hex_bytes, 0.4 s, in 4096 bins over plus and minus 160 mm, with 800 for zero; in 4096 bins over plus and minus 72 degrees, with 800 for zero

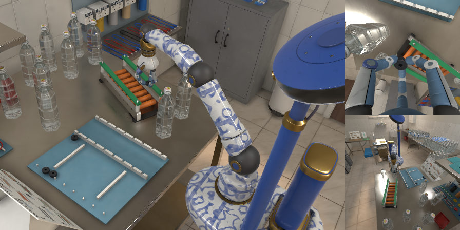R -25 960 1305, 3 100 1, -62 1 78, 22, tips 0 -20 146, 13 8 145, -19 10 146. Base. Camera 1200, 6 66 75, 100 -9 0

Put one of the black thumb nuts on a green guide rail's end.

38B934A3D80780192BF3A8008317DB7BE7D97CC84B7D67C0800800800
